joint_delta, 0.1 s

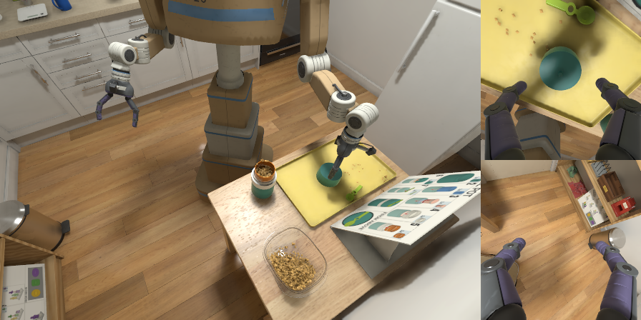R joints -14 4 -2 125 20 -71 56, 380 -339 208, 61 -13 -78, 19 -93 31, 106, tips 0 -62 146, 0 61 147. L joints 13 9 26 80 24 -96 112, 331 488 104, 0 0 -100, 96 -28 0, 104, tips 0 61 146, 0 -60 147. Torso joints 652. Base. Camera 871 262 805, -56 -15 -82, -23 97 -2

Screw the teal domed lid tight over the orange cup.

R500500500500500500500499t500500499i500500500 L506493512471496529493501t500500500i500500500
